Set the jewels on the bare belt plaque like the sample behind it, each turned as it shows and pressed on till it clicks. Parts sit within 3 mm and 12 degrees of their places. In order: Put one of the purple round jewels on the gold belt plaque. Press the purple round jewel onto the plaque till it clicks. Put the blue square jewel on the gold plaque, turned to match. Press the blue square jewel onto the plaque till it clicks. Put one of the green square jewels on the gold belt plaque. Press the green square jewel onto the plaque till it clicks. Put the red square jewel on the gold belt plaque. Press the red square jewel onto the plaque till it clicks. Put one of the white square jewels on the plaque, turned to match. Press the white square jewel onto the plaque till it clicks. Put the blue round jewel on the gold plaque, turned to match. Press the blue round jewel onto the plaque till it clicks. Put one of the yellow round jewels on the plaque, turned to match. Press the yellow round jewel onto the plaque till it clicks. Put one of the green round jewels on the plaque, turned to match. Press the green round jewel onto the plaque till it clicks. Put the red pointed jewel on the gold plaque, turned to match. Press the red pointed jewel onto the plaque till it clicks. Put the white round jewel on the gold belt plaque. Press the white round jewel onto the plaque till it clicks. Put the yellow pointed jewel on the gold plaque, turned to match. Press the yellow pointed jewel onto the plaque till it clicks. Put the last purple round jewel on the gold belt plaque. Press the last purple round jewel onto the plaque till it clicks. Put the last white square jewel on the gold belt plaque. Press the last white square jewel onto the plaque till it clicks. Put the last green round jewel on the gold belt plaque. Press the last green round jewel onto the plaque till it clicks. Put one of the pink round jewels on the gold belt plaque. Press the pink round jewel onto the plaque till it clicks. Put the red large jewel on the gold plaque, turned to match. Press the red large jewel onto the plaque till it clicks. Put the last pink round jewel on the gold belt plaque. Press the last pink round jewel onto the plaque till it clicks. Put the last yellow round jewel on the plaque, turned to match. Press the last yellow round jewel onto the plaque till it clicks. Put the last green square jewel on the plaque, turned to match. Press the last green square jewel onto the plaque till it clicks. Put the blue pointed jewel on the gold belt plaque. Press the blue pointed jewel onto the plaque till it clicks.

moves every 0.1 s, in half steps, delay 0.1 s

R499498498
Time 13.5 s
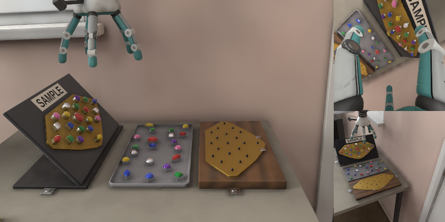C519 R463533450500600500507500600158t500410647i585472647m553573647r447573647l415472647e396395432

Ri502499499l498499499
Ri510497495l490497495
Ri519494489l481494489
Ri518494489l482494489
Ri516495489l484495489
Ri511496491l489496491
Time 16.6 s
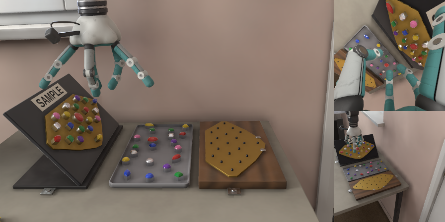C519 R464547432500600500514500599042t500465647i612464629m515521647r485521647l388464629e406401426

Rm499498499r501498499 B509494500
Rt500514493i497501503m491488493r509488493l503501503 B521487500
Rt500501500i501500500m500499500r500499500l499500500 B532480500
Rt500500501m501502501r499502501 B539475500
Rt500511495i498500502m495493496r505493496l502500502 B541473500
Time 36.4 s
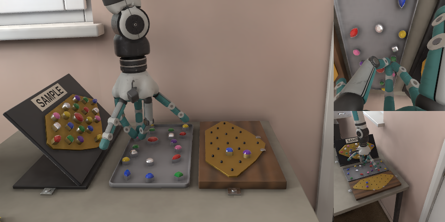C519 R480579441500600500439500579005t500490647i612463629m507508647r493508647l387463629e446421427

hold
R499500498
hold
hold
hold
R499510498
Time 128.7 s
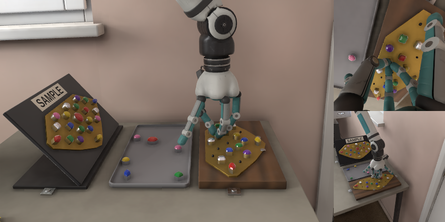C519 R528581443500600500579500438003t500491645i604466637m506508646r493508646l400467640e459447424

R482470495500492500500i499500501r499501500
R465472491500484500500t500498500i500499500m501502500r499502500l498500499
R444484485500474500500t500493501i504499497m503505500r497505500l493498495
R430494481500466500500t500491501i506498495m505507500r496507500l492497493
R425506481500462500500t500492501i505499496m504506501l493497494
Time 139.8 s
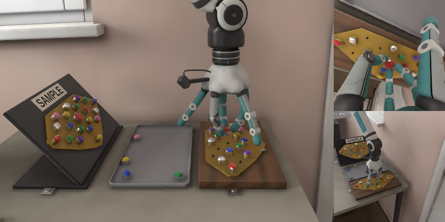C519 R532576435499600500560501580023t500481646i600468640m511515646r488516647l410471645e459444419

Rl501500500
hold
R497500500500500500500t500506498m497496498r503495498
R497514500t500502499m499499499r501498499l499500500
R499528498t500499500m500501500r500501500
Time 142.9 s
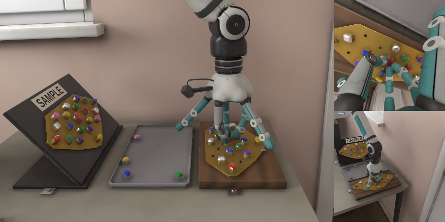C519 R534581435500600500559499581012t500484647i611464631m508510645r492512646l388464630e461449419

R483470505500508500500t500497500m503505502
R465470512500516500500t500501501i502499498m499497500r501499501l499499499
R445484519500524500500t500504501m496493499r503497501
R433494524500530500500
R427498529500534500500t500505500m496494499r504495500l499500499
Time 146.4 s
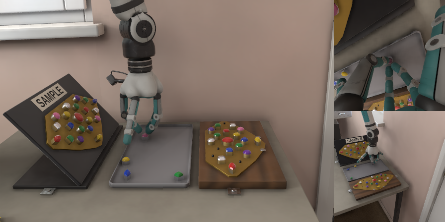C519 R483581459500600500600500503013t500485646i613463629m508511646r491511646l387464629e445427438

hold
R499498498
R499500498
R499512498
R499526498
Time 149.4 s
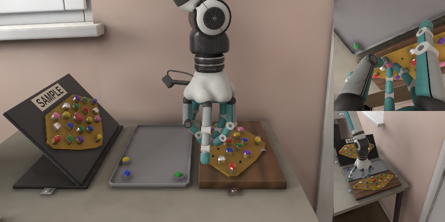C519 R522576419500600500599500510013t500486646i595469643m508512647r492512646l409470645e457434411

R499498498
Rm495494496l502501501
R499500498t500505498i504499497m497496497r503496498
R497516500t500502499i501500499m499499499r501499499l500501500
R496530501t500500499i501500500m500501500r500501500l499500499
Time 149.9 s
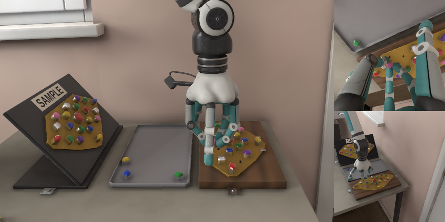C519 R522576418500600500599500510013t500486647i594470644m509512646r491512646l411471645e457435411

R496528501t500499500m500501500
R499514498t500499500m500501500r500501500
R497504497t500499500m501501500r499501500
R497500497t500497500i504499498m502503500r498502500l496498498
Rt500497500i503499498
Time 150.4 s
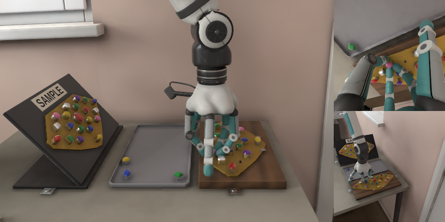C519 R522582418500600500599500510017t500484646i595469643m510514647r490514647l410471644e459439411

R499496498i505498496l493497496
R499490498i509497493l489497493
R499484498t500502500i516494487m499498500r501498500l482494487
R500480500t500505500m497495500r503496500
R499480498
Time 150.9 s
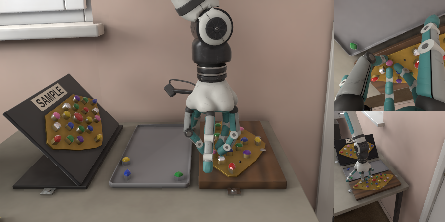C519 R522580418500600500599500510020t500483647i605466636m511515647r489515647l393465634e459438411

R499488498t500505500m497495500r503496500
R499494498t500505500m497495500r503496500
Rt500502499i502500498m498498499r501498499
Rt500504497i499501501m497496497r503496497l504502504
R499500498t500501500i502500498m499499499r501499499l499500500
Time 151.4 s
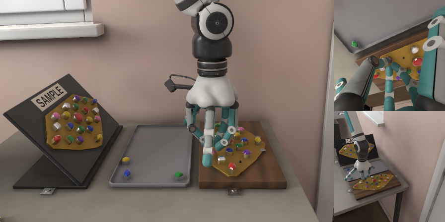C519 R522578418500600500599500510007t500489646i611464631m507509647r493510646l388463630e458436411

R499506498t500503500i501500498m497497499r502498499l501501501
R497516497t500502499i499500500m497497499r502498499l503501503
R497528497i498501502l505501504
R499536498t500497502i507498493m500501501r501500501l496499496
R499536498t500499501i507498494m498499499r501500500l495498496
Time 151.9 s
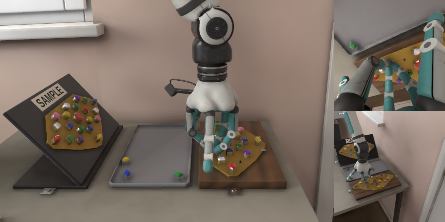C519 R522580418500600500599500510002t500493644i606466636m507507646r493508646l393465634e459438411

Rt500501501i503499497m497498498r502499499l501500500
Ri498500501l505502504
Ri496501504m497497498l505502504
R499528498i495501504l499500499
R499504498t500497501i499500501m499499499r501500499
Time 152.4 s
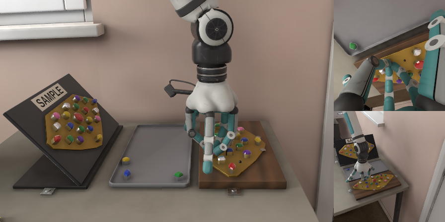C519 R522581418500600500599500510003t500493644i607465634m507508646r493509646l397467638e459439411

R496480498t500492502i503499497m502503500r499503500l493498495
R482472500t500489503i507498494m504506501r497506501l495498496
R460472503502502499500t500499502m499500501r501500501l491497492
R433484506t500501500m499499500r501500500
R416492507500504500500t500505498i498501502m496496498r503496498l498499498
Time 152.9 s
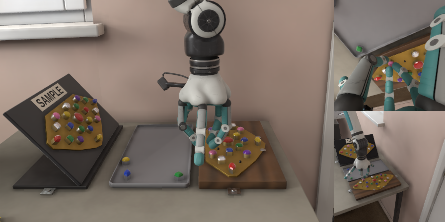C519 R517576419500600500600500509011t500486647i612463630m508511647r492512647l390464632e457433411

R409498508500504500500t500502500i500500499m498498499r501498500l498499498
R409498511500504500500t500500501i500500499r500499500
R409498511500504500500t500502499i498501502m498497499r502498499l501500500
R407500510t500501500i502499499m499500500r502499500l499500499
R409508508501504502500t500502499i500500501m498499499r502499499l500500499
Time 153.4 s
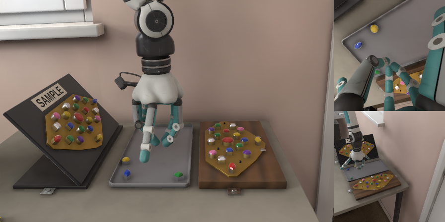C519 R492576422501600500600499506005t500490645i611464630m506508646r493509646l389464631e450422414

R416514507t500499501i501500499m499501500r501500500l498500498
R433516506500502500500t500501500m498499499r501499499l499500499
R456514504500502500500t500503498i498500502m497497498r503497498l502501502
R477508501t500500501i501499499m499500500r501500500l499500500
R492502499t500501500i500499500m499500499r502500499l500500501
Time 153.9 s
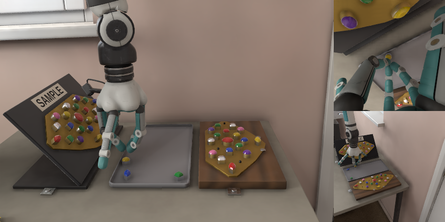C519 R475580424500600500600500503002t500492645i612464630m506507646r493507646l389464630e447419417

Rt500502499i498501502m497499498r503499498l504501504
Rt500499501i500500499m499501501r501500501l500499500
R499500498i501500499r501500501l499499498
R497510497m499501501l497499497
R496522498
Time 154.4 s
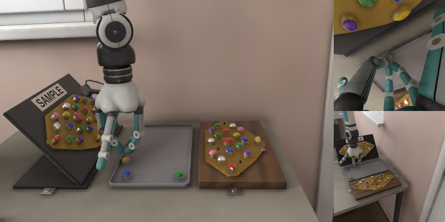C519 R475580424500600500600500503005t500490647i612463630m507508647r493508647l390464631e447419418

R496522498
R499516498l497499497
R504508499
R509504498
R516502497
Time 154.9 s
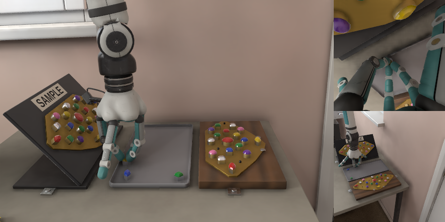C519 R475585424500600500600500503005t500490647i613463629m507508647r493508647l389464631e450423418

R520502496
R520502496t500500499r502500499
R514498498t500499499m499502499r502501499
R504482499t500495499m501506499r499504499
R499466498t500491500m504509500r497507500
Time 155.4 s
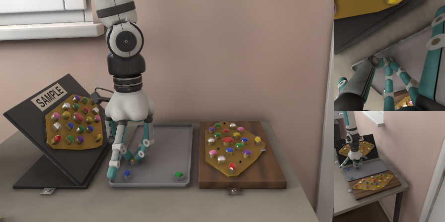C519 R480584424500600500600500503006t500489646i613463629m507508647r493509647l389464631e451424417

R496470498t500491500m505507500r496507500
Rt500495501
Rr498502500
hold
R499500498500498500500
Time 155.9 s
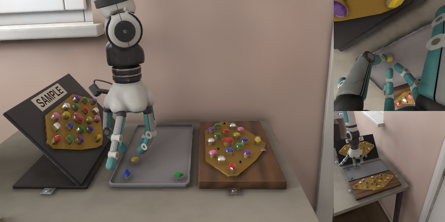C519 R479580424500600500600500503023t500480647i613463629m512516646r489516646l389464631e448420417

R499514498500484500500
R499528498500472500500
R499528498500480500500
R499520498t500502499m499499500r500499500l498500498
R500512497t500506499m497497500r502497500
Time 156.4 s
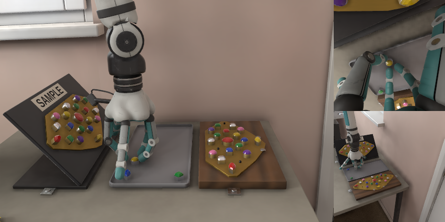C519 R480585424500600500599500517023t500480647i613463629m512516646r489516646l389464631e451424417

R499506498t500505500
Rt500504500m497496500r503496500l498499498
Rt500504500m497496500r503496500
Rt500499500m499498500r501498500
Rt500503498i499501501m499498498r501498498
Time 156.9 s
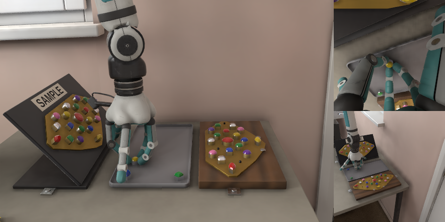C519 R480587424500600500599500517014t500485647i613463629m509513647r491512647l389464631e452426418

R497496497t500507496i495502504m497496497r503496497l502501501
R502478499500498500500t500509495i494502505m496496496r504496496l506502505
R507458499500494500500t500508496i494502505m496495497l507502506
R528446502500486500500i494502505r504495497l505502504
R552446502500478500500t500506497i494502505l503501502
R569466503500472500500i494502504
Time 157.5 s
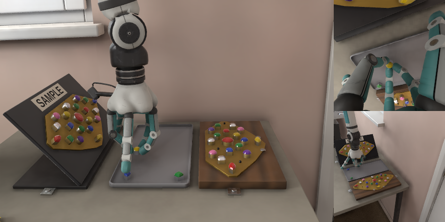C519 R482579424500600500598500522013t500487646i605466635m509512646r491512646l397467638e449421417

R576488505500468500500i494502504l503501502
R579498505500466500500i493502504l504501503
R581498504500464500500i493502504l504501503
R579498505502466499500i493502504l502501501
R579498505502466499500i493502503l499500499
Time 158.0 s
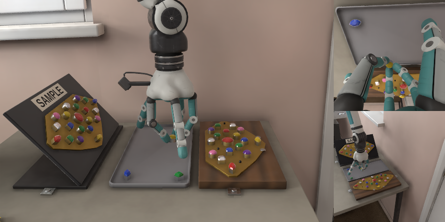C519 R503575426499600500586501550013t500486646i596469642m509512646r491512646l402468641e452425416

R581500504499466498500
R578500504499466498500
R559502504502474499500
R540500503502482499500
R518500500
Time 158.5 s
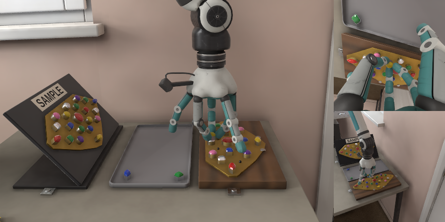C519 R524576427499600500568500574013t500486646i589471645m509512646r491512646l405469643e457436415

R504498499
hold
hold
R496516498500498500500t500505498m497496498r504497498l496499498
R496530498t500502499m499499499r501499499l499500499
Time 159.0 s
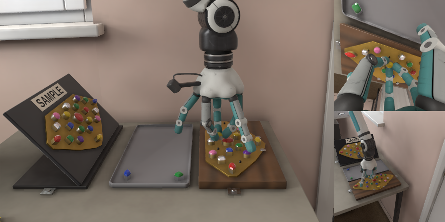C519 R527576427500600500565500576013t500486646i589471645m509512646r491512646l405469643e458438415

R496528498t500499500m500501500r499500500l501500500
R499516498r499500500
Rm501501500r500501500l503501502
R499500498t500499500r500501500l501501501
Rt500497500i504499498m502502500r499503500l499500500
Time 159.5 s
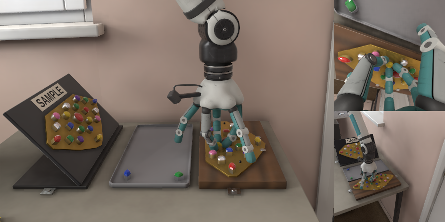C519 R526582427500600500564500577016t500485646i589471645m509514647r490513647l406469643e460443415

Rl497499499
R497490497i510497495l491497494
R497482497t500502500i522493486m499498500r501498500l483494486
R499478498t500505500m497496500r503496500
R500482500m497496500r503496500
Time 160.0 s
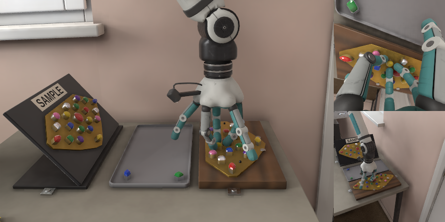C519 R526580427500600500564500577020t500482646i601467639m511515647r489515647l398467639e459441415

R500488500t500505500m497496500r503496500
Rt500504500m497496500r503496500
Rt500503498i501500499m498497498r502497498l496499497
Rt500501500i502499498m499499499r501498499l496499496
R497500500t500501500m499498499r502498499
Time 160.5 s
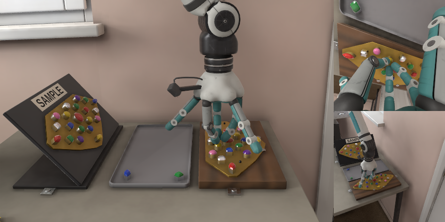C519 R527578427500600500564500577006t500490646i611464631m507509647r493509647l391465633e459440415

R497508500t500503499i499500500m497497499r503497499l501500501
R499516498i496501503r503497498l506502505
R497528497t500499500i502500498m500501500r500501500l499499499
R497534497t500498502m499501501r500501501l497499497
R497534497t500500501i506498495m498500500r501500500l497499497
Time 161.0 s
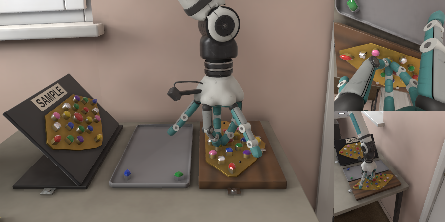C519 R527580427500600500564500577002t500492645i606465635m507507646r494507646l391465633e459442415

R497530500t500502500i501499499m497498499r502498499l503501503
Rt500502499i498500502l506502505
Ri496501504l506502505
R497526500i497501502l503501503
R496502498t500501500i501500499m499500500r501500500l498499498
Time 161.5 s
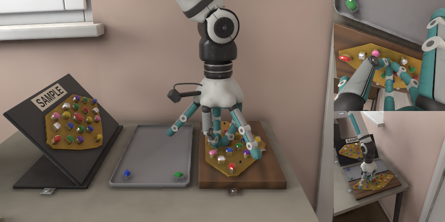C519 R527581427500600500564500577003t500491645i608465633m507508646r494507646l394465635e460443415

R495478497t500500501i504499497m500501500r500501500l496499497
R488472489500494500500t500499500i503499498m501501500r500501500
R479474479502486499500t500498500i502499498m501502500r499501500
R465484467500476500500t500493500i502499499m502505500r497505500l498499498
R459492459500470500500t500491501i502499498m504507500r495507500
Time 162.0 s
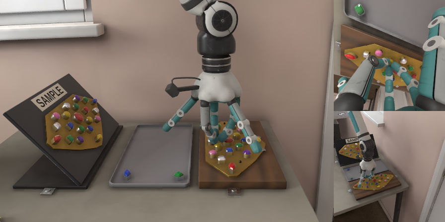C519 R525577425500600500560500580006t500490645i610464632m508509646r493509646l390464632e458437414

R456496456500468500500t500492501i503499497l498499498
R453498456500468500500r497504501
R453498456500468500500
R455500457500468500500
R455508455500468500500r500501500l499500499
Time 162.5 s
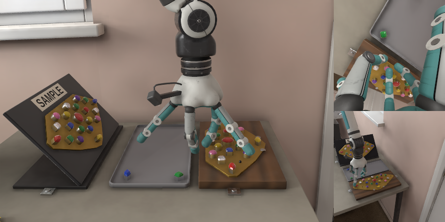C519 R513576414500600500534500594023t500480646i612463630m512515646r488515646l388463630e455429408

R457514458500468500500
R464516465500474500500
R476514476500482500500
R487508488l498499498
hold
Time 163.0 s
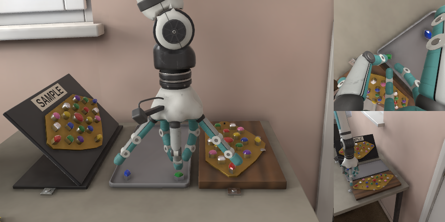C519 R503580405500600500509499600023t500480646i612463629m512516646r488516646l389464631e454427403

R499498498
Rl499500499
R499500498
R499514498500498500500
R499526498
R499528498
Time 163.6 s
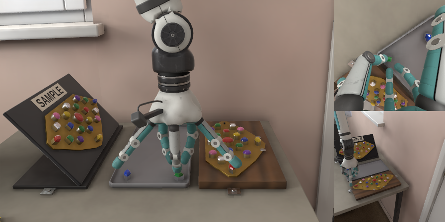C519 R503581404500600500508500600023t500480646i612463629m512516646r488516646l389464631e455429403

R497522500t500501500m499500500r501499500
R497512500t500504500m497497500r503496500
R499504498
Rt500504500m497496500r503496500
Rt500504500m497496500r503496500
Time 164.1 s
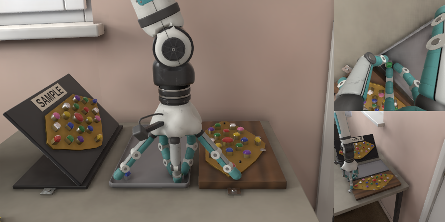C519 R503587404500600500508500600018t500483646i612463629m510514646r490514647l389464631e457433403

Rt500499500m497496500r500500499
Rt500501499m499499499r501498499
R499496498t500505497i498501502m498498497r503496497l500500499
R502478499500498500500t500509496i494502505m498497497r504494497l503501503
R506458500500494500500t500506497m498497498r503495497l505502504
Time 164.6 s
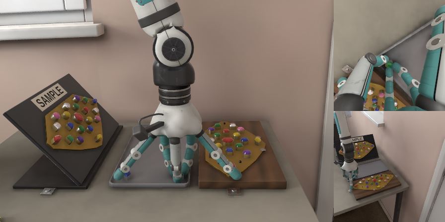C519 R503586404500600500508500600014t500484647i612463630m508511646r491512647l389464631e457433403

R524446503500482500500i494502505l505501504
R541446507500470500500i494502505r503495497l504501503
R552466508500466500500i494502505l506502504
R552488508500464500500t500506497i494502504
R552498508500464500500i494502504m497496498r504495497l505502504
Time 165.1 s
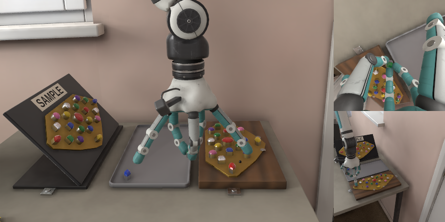C519 R511575406500600500488500599013t500485646i603466637m509511646r491512646l397466637e454428404

R552498508500464500500t500507497i495502503r504494497l506502504
R550498509502464499500t500507496i494502504m496495497l505501503
R552498508500464497500i495502503l501500500
R552500508499464498500i496501502l501500500
R549502507500466500500l502501501
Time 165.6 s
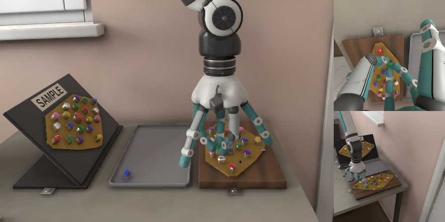C519 R526575408500600500456500590013t500485646i595469643m508511646r491512647l404469642e458436405

R539502505502474499500i498501501l504502502
R527500503502482499500i497501501l504502502
R513498502502490499500
Rt500507497i498501501l504501501
hold
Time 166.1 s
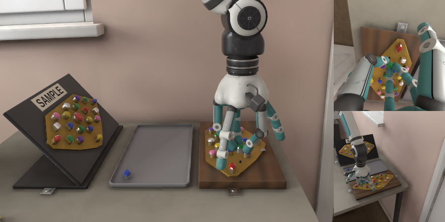C519 R535576410500600500437500578013t500485646i590471645m508511646r491512647l408471644e461443405

hold
R497516497500502500500t500505497m497497498r503495497
R497530497t500502499m499499499r501498499l499500500
R496528498500502500500t500499500m501500500r500501500
R499516498m501501500r500501500
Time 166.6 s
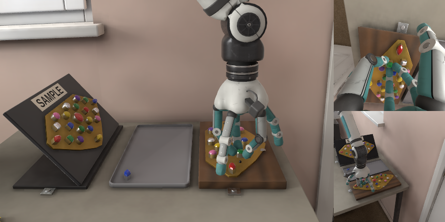C519 R535579410500600500438500578014t500485646i589471645m508511646r491512647l411471645e462446405

R499506498t500499500r499501500
Rm500501500
Rt500497500m501503500r498502500
R499496498m501502500
R499490498i507498496l494498497
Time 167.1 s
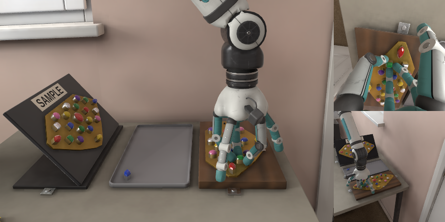C519 R535582410500600500438500579018t500483647i589471645m510513646r490514647l410471645e462448405

R497484500t500502500i523492484m499499501r502498500l477492484
R497480500500498500500t500505500m498496500r503495499
R499480498t500505500m497496500r504495499
R499488498500498500500t500505500i506498495m497495500r503495500
Rt500502499m499499499r501499499
